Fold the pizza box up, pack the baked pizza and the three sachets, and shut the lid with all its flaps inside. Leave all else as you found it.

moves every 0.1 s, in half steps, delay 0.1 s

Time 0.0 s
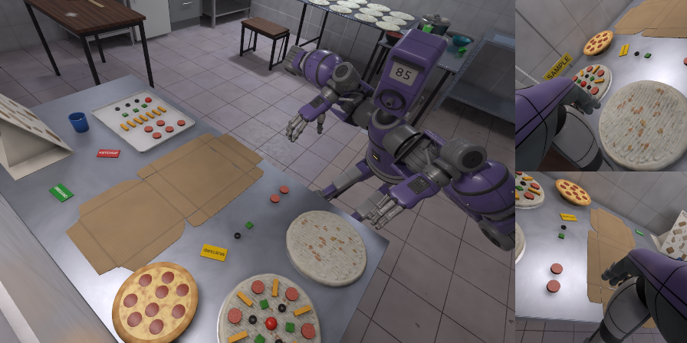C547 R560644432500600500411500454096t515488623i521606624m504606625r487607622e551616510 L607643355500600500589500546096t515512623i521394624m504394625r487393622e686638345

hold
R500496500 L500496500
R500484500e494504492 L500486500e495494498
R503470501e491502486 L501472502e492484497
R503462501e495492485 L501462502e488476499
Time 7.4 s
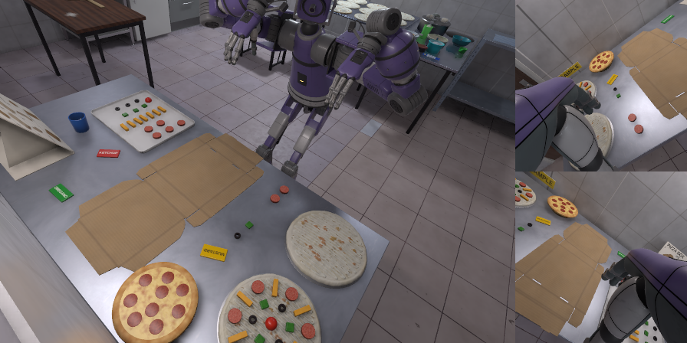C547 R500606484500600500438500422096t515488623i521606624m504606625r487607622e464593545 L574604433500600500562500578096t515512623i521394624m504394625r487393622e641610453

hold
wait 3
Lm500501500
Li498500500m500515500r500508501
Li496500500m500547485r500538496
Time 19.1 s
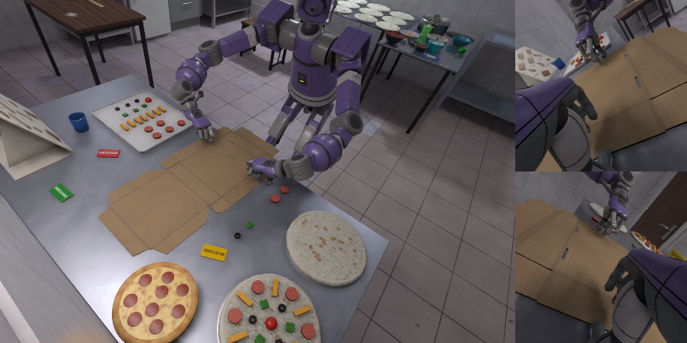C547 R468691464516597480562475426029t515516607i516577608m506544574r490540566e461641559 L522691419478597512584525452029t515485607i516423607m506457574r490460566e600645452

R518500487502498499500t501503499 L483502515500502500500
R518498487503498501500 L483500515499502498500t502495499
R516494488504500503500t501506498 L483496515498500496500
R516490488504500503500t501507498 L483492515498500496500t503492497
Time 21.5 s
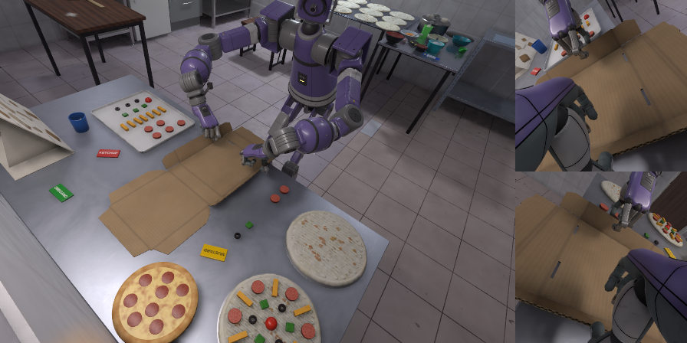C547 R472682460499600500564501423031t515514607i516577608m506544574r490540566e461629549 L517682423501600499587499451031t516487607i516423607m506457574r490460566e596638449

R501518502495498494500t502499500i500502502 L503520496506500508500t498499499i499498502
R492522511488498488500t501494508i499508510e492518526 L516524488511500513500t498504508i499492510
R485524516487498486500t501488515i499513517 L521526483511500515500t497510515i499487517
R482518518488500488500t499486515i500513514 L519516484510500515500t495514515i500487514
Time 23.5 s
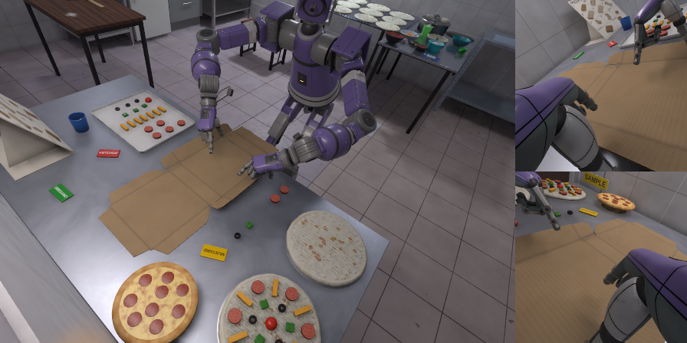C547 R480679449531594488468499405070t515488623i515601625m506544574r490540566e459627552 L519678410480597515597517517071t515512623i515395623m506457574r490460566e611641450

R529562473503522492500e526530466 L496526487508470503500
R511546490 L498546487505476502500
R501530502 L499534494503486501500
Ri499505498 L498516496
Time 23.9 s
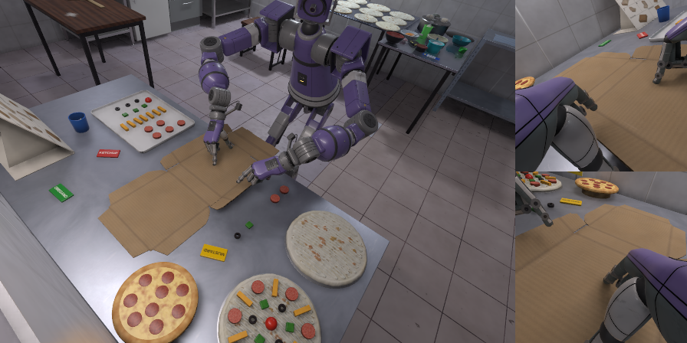C547 R486688443534593483451501413070t515488623i516602625m506544574r490540566e464632545 L518682408474595516590518540071t516512623i515394623m506457574r490460566e613643451

Ri498505498
Ri498506497
Ri498507497
Rt499501500i498507497
Ri498508497 L498502496
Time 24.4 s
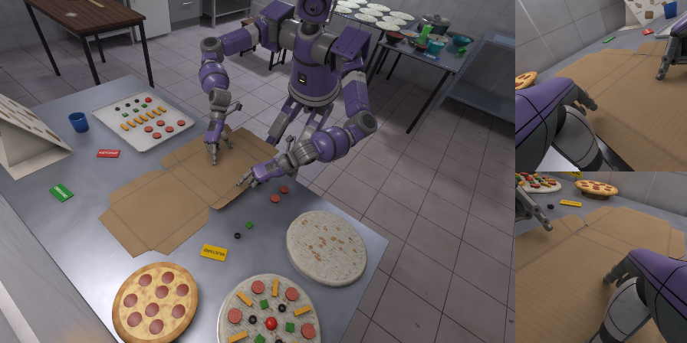C547 R486689443533592482451500413071t516487623i516602625m506544574r490540566e464632545 L518684408474595516589517542071t516512623i515394623m506457574r490460566e613644451

hold
Ri498508496 L496504497
Rt499502501
Ri498503498
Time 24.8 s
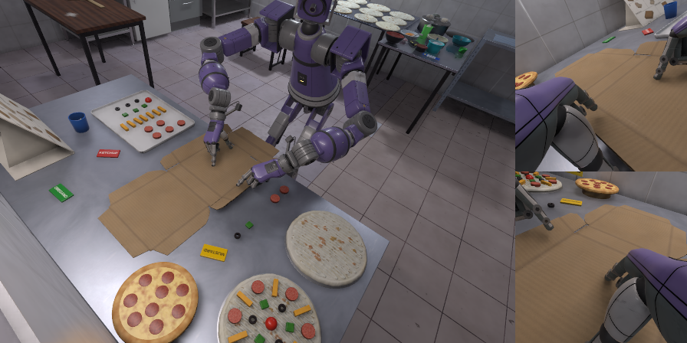C547 R486689443534593483452502413074t515487622i516608623m506544574r490540566e464632545 L518684407474595516589518542071t516512623i515394623m506457574r490460566e613644451

hold
R500524504t499502500i498503499
Ri497502499
hold
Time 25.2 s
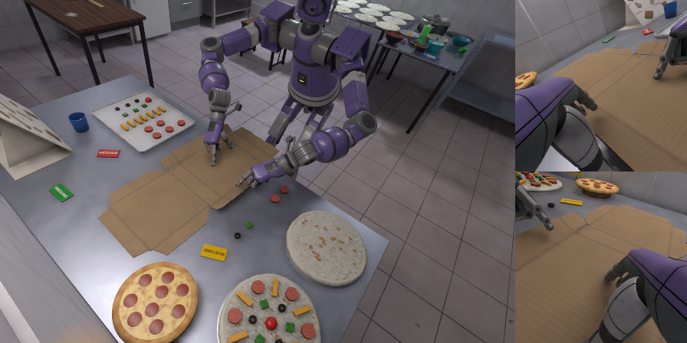C547 R487689443534592483452502412074t516487623i516609623m506544574r490540566e464632545 L518684407474595516589518542071t516512623i515394623m506457574r490460566e613644451

Rt498503500i497500499
R499524503504502500500i497499500
Rt498504500
Rt499505501i497497501 L498502496
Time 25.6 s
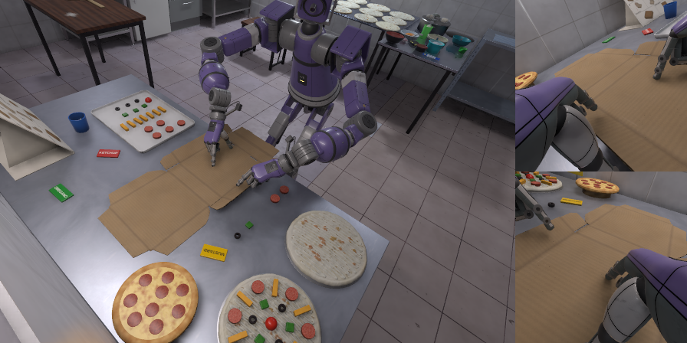C547 R487689443534593483451502413074t515487622i516609622m506544574r490540566e464632545 L518684408474595516589518542071t516512623i515394623m506457574r490460566e613644451

hold
Ri497496501
Ri497496501 L495508498
L488516499
Ri497495501 L481516507
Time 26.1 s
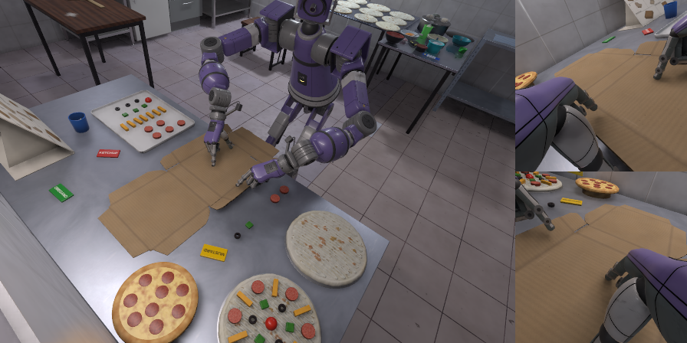C547 R487689443534593483452502413074t515487622i516609623m506544574r490540566e464632545 L517686407474595516589518542071t516512623i515394623m506457574r490460566e611644451

Ri497494502 L474508515
L476490516
Ri497493502 L485474510e498484492
Rt499506501i497493502 L482468513
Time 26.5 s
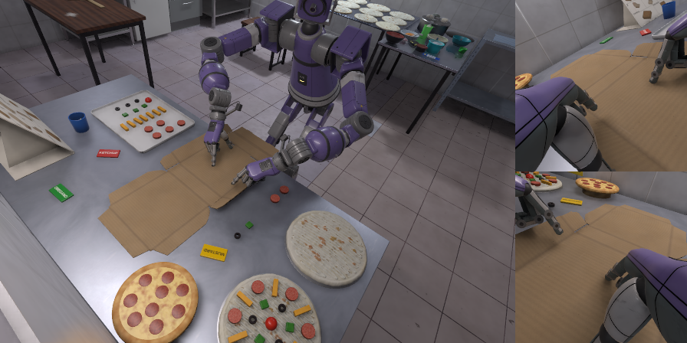C547 R487689443534593483452502413074t515487622i515608623m506544574r490540566e464632545 L513683410474595516589517542073t513514622i515394623m506457574r490460566e610643451

Ri497492502 L477470517t503498501
L468474522
Ri497491503 L466482525t504498501
L462492527t505497501
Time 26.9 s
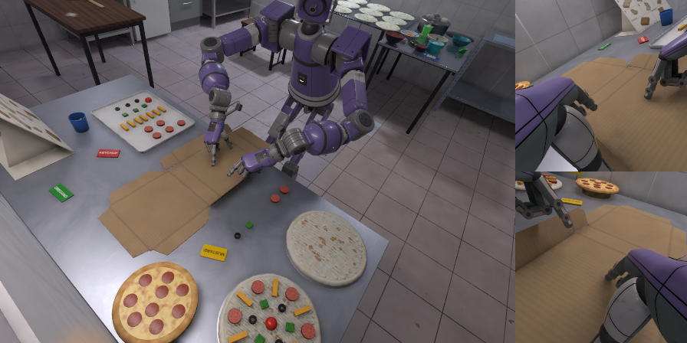C547 R487689443534593483451502413074t515487622i515608623m506544574r490540566e464632545 L508679414474595516589517542073t512514622i515394623m506457574r490460566e608642450

Ri497490503 L460502528t507496502
Ri497490503 L462514527t508496502
Ri497489503 L466522525503500501500t510494503
L475530521t511493503
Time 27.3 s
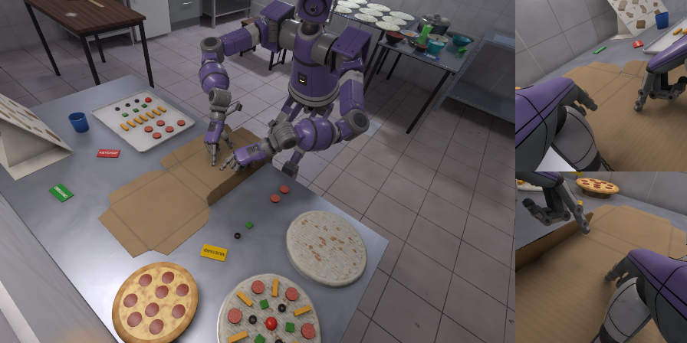C547 R487689443534593483451502413073t515487622i515607623m506544574r490540566e464632545 L501679420474595516589517541075t511516621i515394623m506457574r490460566e603643451

L479534517t510492503
Ri498489503 L486526509t510492503
Lt512490504
Ri498488503 L505506497t514488504
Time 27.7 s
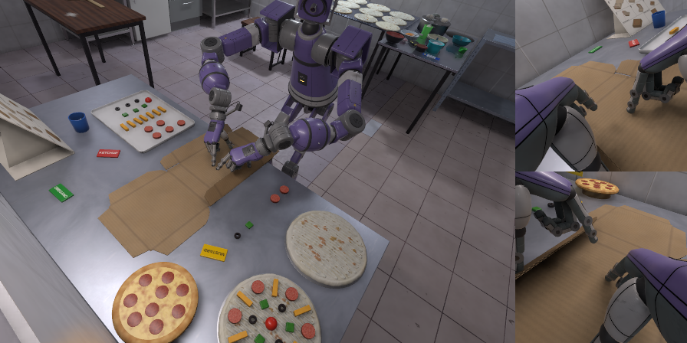C547 R487689443533593483451501413073t515487622i515607623m506544574r490540566e464632545 L499681422475595517590517541076t511517621i515394623m506457574r490460566e601644451

L519488484t514487505
L533482471t514489504
Ri498488503 L542486462499496503500
Ri498487504 L550504470501490502500t504495501e547492497
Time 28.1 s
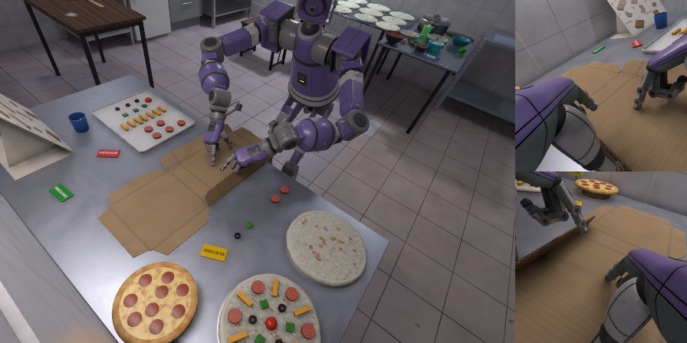C547 R486689443533593483451501413073t516487622i515607623m506544574r490540566e464632545 L504678418474595517589517541067t522508625i515394623m506457574r490460566e604643450

L557516480500480500500t502498500
Rt498505501 L567514510495472498500t499501500
L574502544490468498500t495505499
R501526506i498487503 L574496567489466496500t492507498
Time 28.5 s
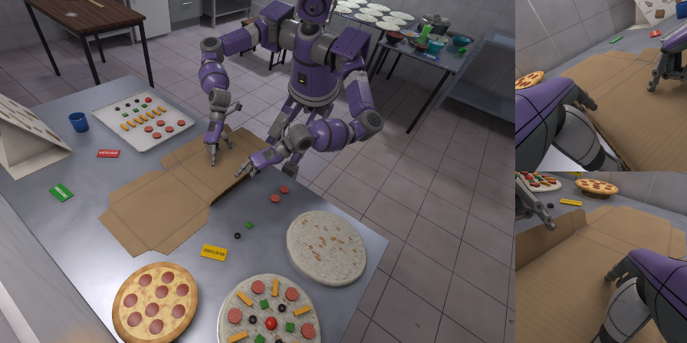C547 R486689443533593482451501413072t516487622i515606624m506544574r490540566e464632545 L517680417473596510582518554064t524505625i515394623m506457574r490460566e617642451

L565498571491466495500t492506498
L533500564496476497500
Rt497505501 L494502552499488498500
L464500535
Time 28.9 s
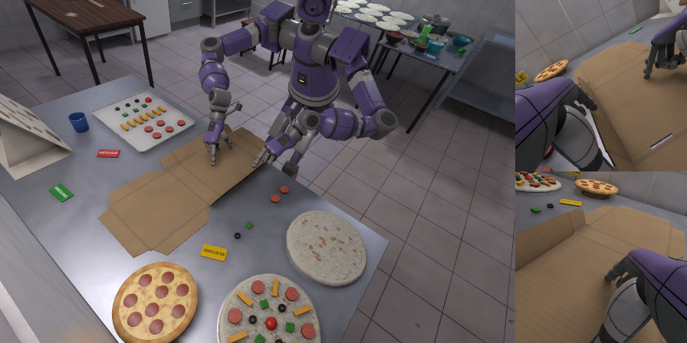C547 R486689443533593482451501413072t516487622i515606623m506544574r490540566e464632545 L528679431474596499570520569071t515512623i515394623m506457574r490460566e633642456

L446494521
L440490500502500499500
L444488480t502499500
Ri498486503 L455492462
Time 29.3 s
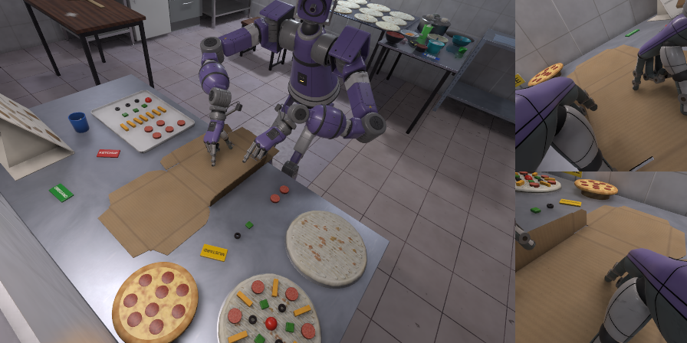C547 R486689443533593482451501413072t515487622i515606623m506544574r490540566e464632545 L516677434474597499569519570073t514514622i515394623m506457574r490460566e620647454

L467498449t502498501
L482506444
L495512443
Ri498485503 L502512457t500497501
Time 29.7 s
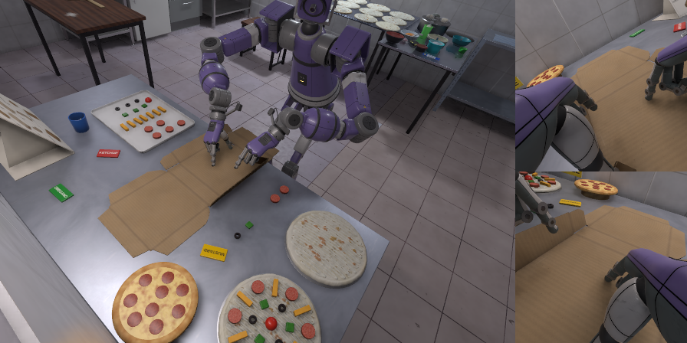C547 R486689443533593482451501413073t515487622i515606623m506544574r490540566e464632545 L512677424475597499569519570073t517514623i515394623m506457574r490460566e615646453

L504510476t499497501
L501500506e505496497
L496492533t498498500e504498498
Rt496506501 L501484548e507500501
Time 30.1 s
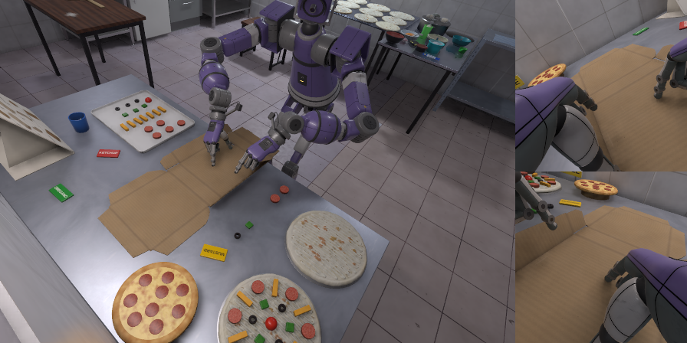C547 R486688442533593482451501413072t515487622i515606623m506544574r490540566e464632545 L512678422474597499569519570070t517511624i515394623m506457574r490460566e615645452

L512480554e517498503
L521462543t499502499e521488499
L525440530t500502500e521476492
L517452516e512476492
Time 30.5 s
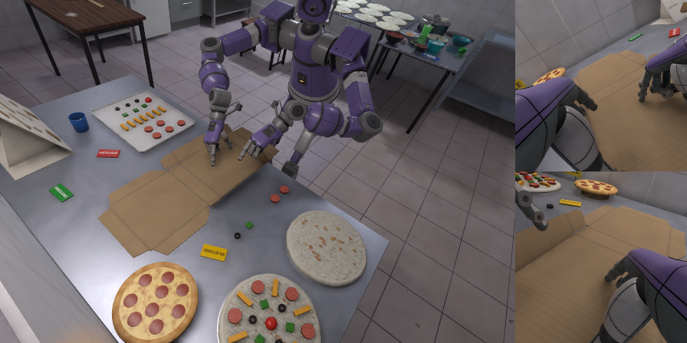C547 R486688442533593482451501413072t515487622i515606623m506544574r490540566e464632545 L515671432474597499569520570070t515511623i515394623m506457574r490460566e619644452

L506480504e505490497
L499498498
hold
hold
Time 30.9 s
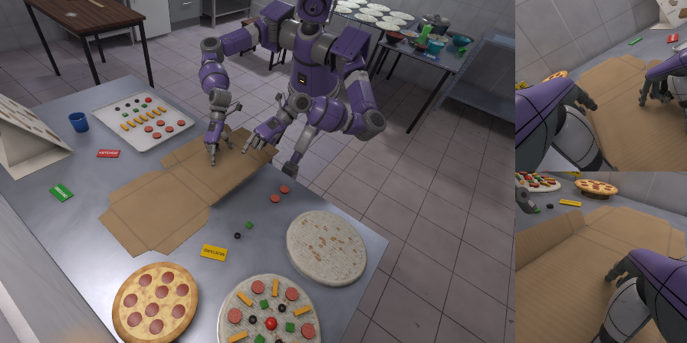C547 R486688443533593482451501413072t515487622i515606623m506544574r490540566e464632545 L517666434474597499569519570071t515512623i515394623m506457574r490460566e620642451

hold
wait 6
R501512506 L475512490515504499500
R501498506i499485504 L452522483528508498500
R500482504 L442526481532510498500
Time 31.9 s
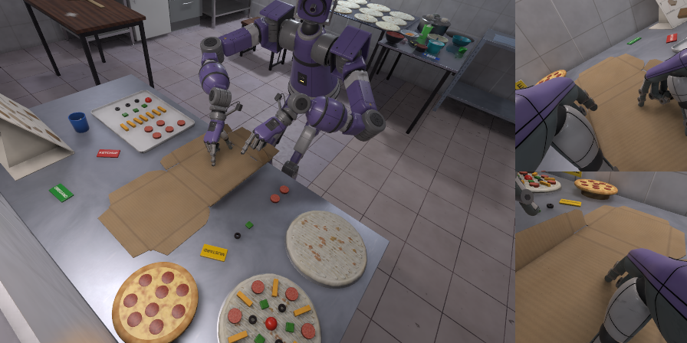C547 R487688443533593483451501413070t514489622i515605624m506544574r490540566e464632545 L515667433475597504570516570071t515512623i515394623m506457574r490460566e618642451

R495470507504498498500t502498501 L446530484532510498500
R468454517495492504500t503496500i500504499 L450544493523508498500
R436450533490484511500t503496500i501512497 L457562503515506499500
R411464545488476517500i501512497e467472565 L468574511509504500500
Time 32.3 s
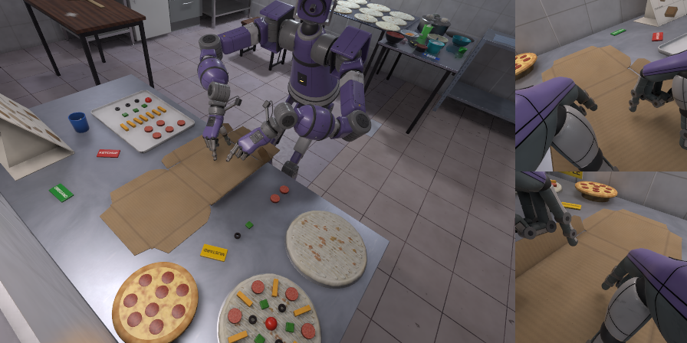C547 R484682445532593483453501412063t513490623i514593627m506544574r490540566e462629547 L504674431478594527575499566071t515512623i515394623m506457574r490460566e605643451

R402486549487474519500i501508498e472482567 L483576510
R407512547486476518500e480500560 L494562505
R420532541489480514500 L499548503
R453526522493490508500 L501532502
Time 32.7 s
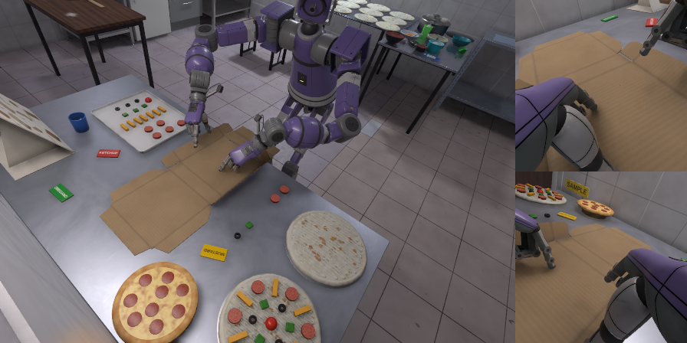C547 R463678454523595479470486406071t515488623i515605624m506544574r490540566e456625562 L499688433478592531576497564071t515512623i515394623m506457574r490460566e600649454

R481512507 Li500501501
hold
Li499501500
Lt498499500
